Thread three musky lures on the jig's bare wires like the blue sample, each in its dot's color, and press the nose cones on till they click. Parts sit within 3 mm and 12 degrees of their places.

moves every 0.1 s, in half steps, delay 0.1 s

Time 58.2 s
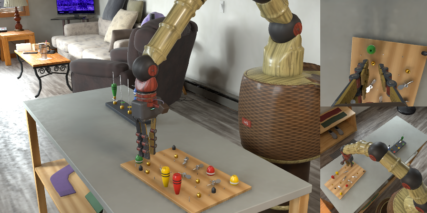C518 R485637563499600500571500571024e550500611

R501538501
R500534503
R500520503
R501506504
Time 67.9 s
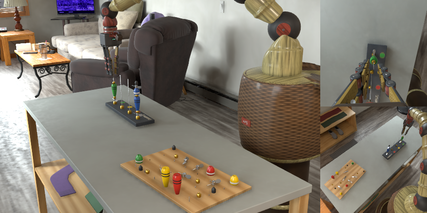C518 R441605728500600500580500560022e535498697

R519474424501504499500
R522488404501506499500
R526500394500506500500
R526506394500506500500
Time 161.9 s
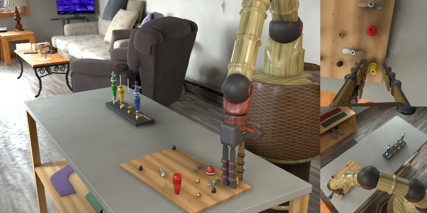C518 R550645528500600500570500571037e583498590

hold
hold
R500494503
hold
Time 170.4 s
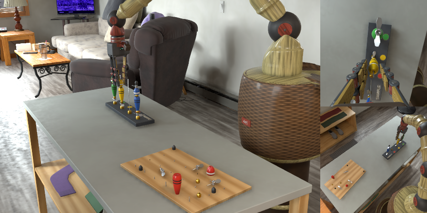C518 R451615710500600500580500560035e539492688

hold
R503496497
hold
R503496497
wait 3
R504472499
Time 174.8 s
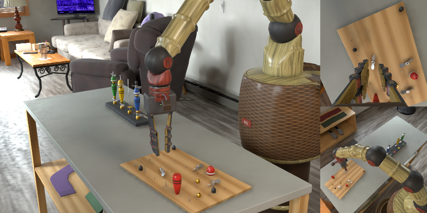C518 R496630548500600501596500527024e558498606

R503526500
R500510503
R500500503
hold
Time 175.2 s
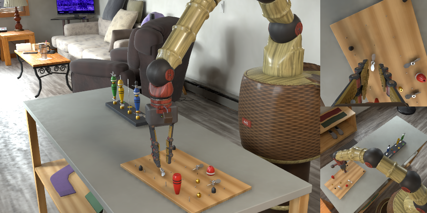C518 R497637547500600501597500526024e557502603

hold
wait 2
R499496507
hold
R500496506
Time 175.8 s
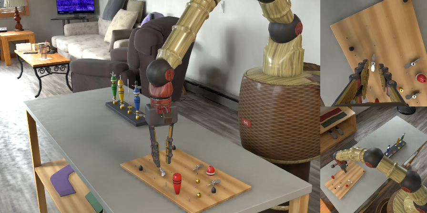C518 R496637547500600500597500526024e557502603

hold
hold
R503514503
R501530504
R501536504500498500500
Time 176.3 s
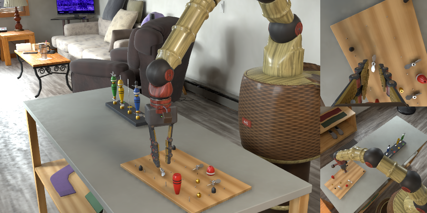C518 R496638547499600500597500526024e556503603

R500524503
R503510503
R503500503
hold
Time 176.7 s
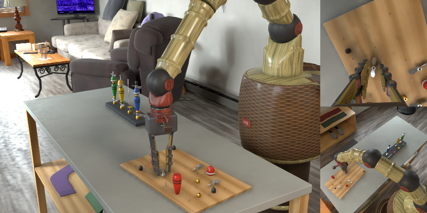C518 R496645547500600501596500527024e555507602

R501496504499500499476
hold
hold
R501496501
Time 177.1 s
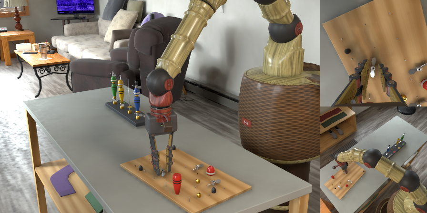C518 R496645548500600500596500527024e555507602

hold
hold
hold
hold
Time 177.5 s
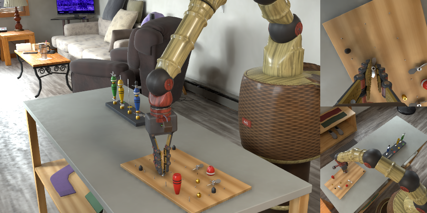C518 R496645547500600500596500527010e555507602

hold
hold
R501476504
R499456510
R492446531500498500500
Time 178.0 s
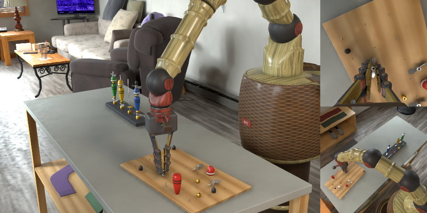C518 R497643548500600500596500527009e555506603

R486448559500496500500
R479452581500494500500
R475454591500494500500
R474460595501494499500
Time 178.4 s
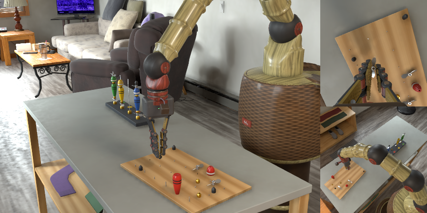C518 R493633558500600499596501530009e556496611

R474462595503494500500
R475464596503494500500
R475464596501494499500
R475466599501494499500
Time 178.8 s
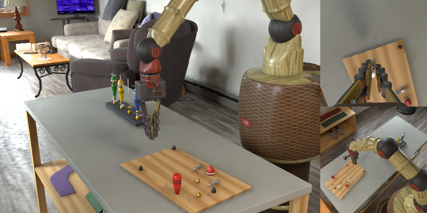C518 R488625579499600499594501534009e555488623

R474468601501494501500
R474470598501494501500
R474468598501494499500
R474468598501494499500
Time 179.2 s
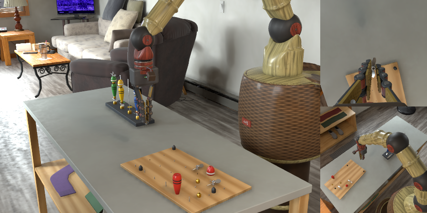C518 R482619600499600499592501538009e555482635

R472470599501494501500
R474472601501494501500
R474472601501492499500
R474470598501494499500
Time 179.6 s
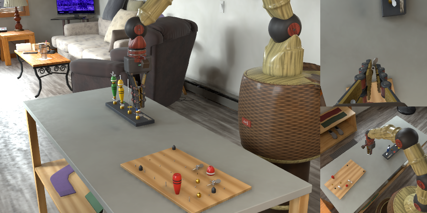C518 R476613621500600499591501542008e554478646

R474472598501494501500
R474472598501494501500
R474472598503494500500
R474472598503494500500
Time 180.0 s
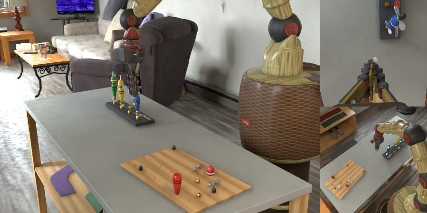C518 R470607642500600499588501547000e554476656

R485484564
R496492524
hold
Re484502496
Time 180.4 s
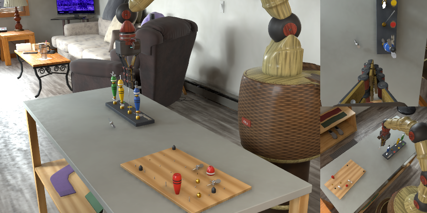C518 R466604656500600499587500549000e552476663

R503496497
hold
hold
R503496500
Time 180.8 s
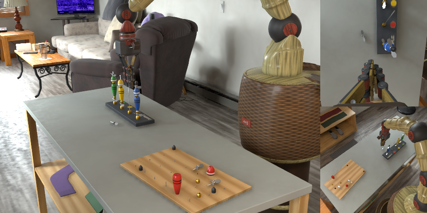C518 R466604656500600500587500549000e552475662

R501498501500500500524
R493510507500496500500
R482528513500490500500
R468548521500484500500
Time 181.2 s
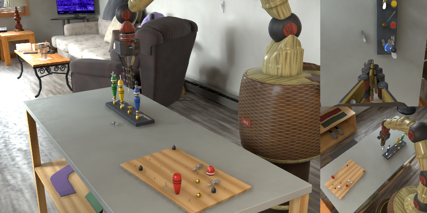C518 R465605657500600500587500550000e551476663

R459560527500480500500
R455570531499478501500
R454572533499478501500
R458570531500478503500
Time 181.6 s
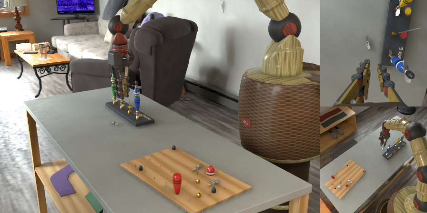C518 R456618662501600500579500562022e541487665

R462566527500478503500
R470558521501482501500
R477548514501486501500
R489534506500492503500
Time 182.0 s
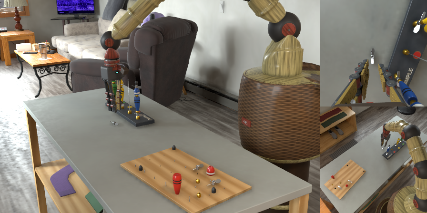C518 R447633668501600500568499573024e531501668

R497520503
R501506501
hold
hold
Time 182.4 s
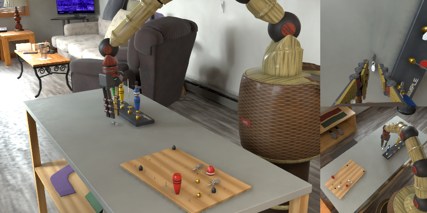C518 R445639669500600500566500575024e528506669

hold
R501498499
R501500499
R503514500
R503532500501502501500
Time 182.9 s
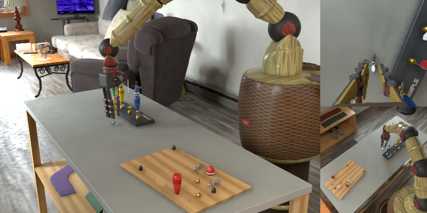C518 R445640669500600500566500575024e528506669

R503540500
R501530501500502500500
R503514500
hold
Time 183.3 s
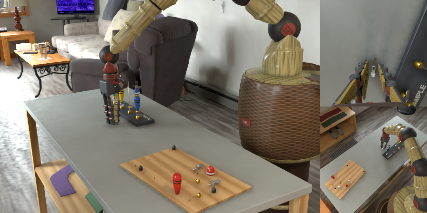C518 R445647670500600500567500574024e526511669

hold
R503496500500500500476
hold
hold
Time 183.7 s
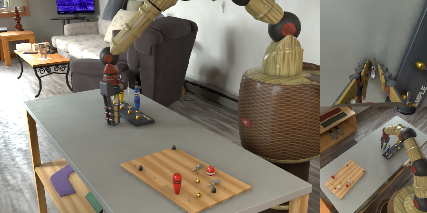C518 R445648670500600500567500574024e526512669

hold
hold
hold
hold
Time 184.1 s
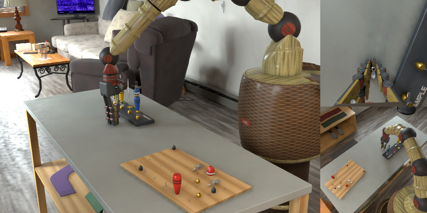C518 R445648670501600500567500574010e526512669

hold
hold
hold
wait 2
R504496496
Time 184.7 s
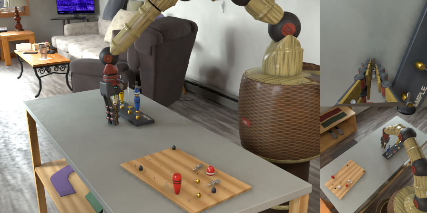C518 R445648670501600500567500574010e526512669

hold
hold
hold
R503472500
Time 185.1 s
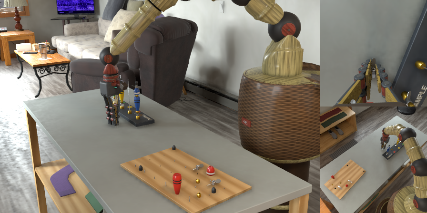C518 R445648669500600500567500574010e526512669

R504446504500502503500
R504420518500506503500
R510412535500510500500
R509404551500512497500
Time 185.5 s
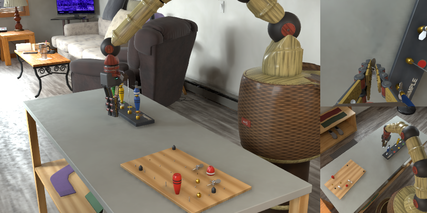C518 R446636672499600500569501572010e529504670

R509408559500514497500
R510410564500514497500
R512412568501512499500
R512412571501512499500
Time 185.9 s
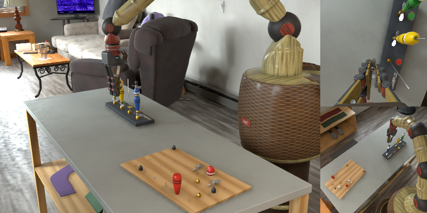C518 R448617685500600500576501565010e536493676

R513416572500512500500
R513426569500512500500
R512436565501510499500
R510458555501508499500
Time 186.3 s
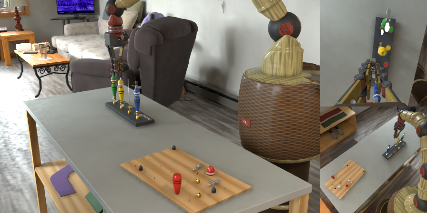C518 R450601700499600499581501558010e542485683

R507480544501506499500
R506502528
R504514513500502500500
R504510501
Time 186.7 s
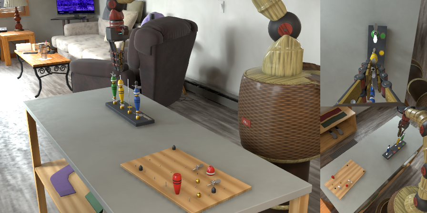C518 R451598709500600500583500555010e543484687

R504500499501500501500
hold
R504496499
hold
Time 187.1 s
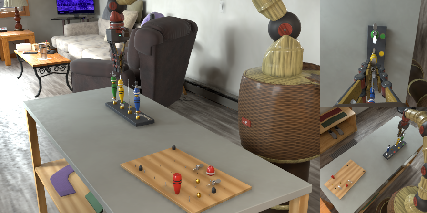C518 R451600709500600500584500555009e543485687

R501502499500502500500
R503506500500504500500
R504508499500504500500
R504508499
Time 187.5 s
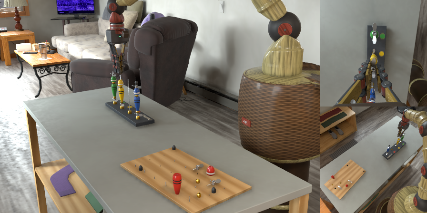C518 R451601709500600500585500553009e543485687

R504508499
R504508499
R504508499
R504506499
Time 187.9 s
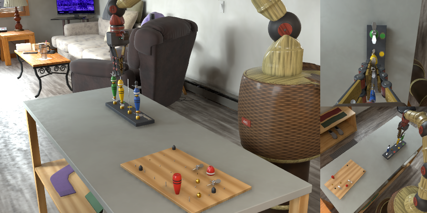C518 R451603709500600500585500553009e542486687

R503502497
hold
hold
R504504499
R504512499
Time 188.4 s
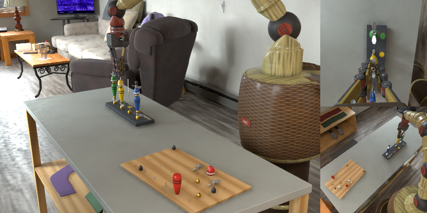C518 R451605709500600500585500553009e542487687

R503516497
R503512497500500500511
hold
R504498499
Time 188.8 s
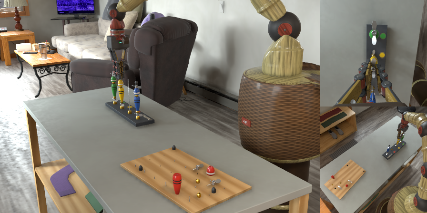C518 R451608709500600500585500553009e541488688

hold
hold
hold
hold
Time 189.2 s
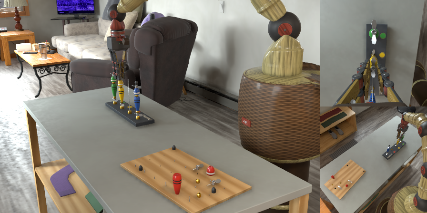C518 R451608709500600500585500553020e541488688

hold
hold
hold
R503474497500500500503
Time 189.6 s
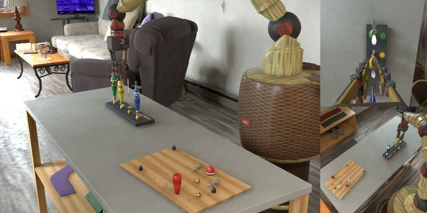C518 R451608709500600500585500553021e541488688

R506454494500498500500
R513446479499490501500
R524454456500482500500
R535466430500476500500
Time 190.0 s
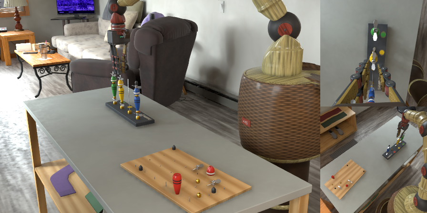C518 R452600706499600500582501557021e544484686

R542478412500472500500
R546488405500468500500
R549492405499468499500
R549496405499470499500
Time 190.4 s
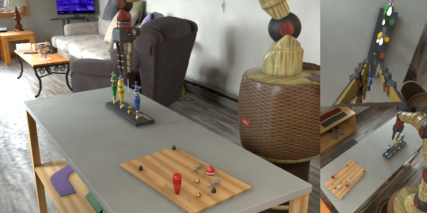C518 R461596688499600500568500574024e551476678

R547500406499470499500
R549502405499468499500
R549502405499468499500
R549504405500470500500
